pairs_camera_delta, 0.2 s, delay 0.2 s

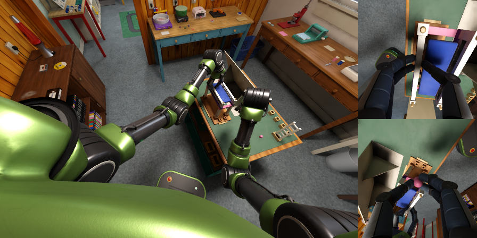R 338 -63 684, 4 29 96, -68 71 -18, 9, tips 0 -14 145, 12 12 147, -12 12 146. L 230 -211 834, -3 52 85, 95 -26 19, 11, tips 0 16 145, 12 -12 146, -12 -12 146. Base. Camera 835, 0 -49 -87

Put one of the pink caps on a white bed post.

R: position x=+0 y=+0 z=+0 grip=-9 thumb thumb_x=+0 thumb_y=+8 thumb_z=-3 index index_x=+0 index_y=-6 index_z=-2 middle middle_x=+0 middle_y=-9 middle_z=-4 | L: position x=+0 y=+0 z=+0 grip=+7 thumb thumb_x=+0 thumb_y=+4 thumb_z=+0 index index_x=+0 index_y=-3 index_z=+0 middle middle_x=+0 middle_y=-3 middle_z=+0 | base forward=+0 left=+0 turn_left=+0.0
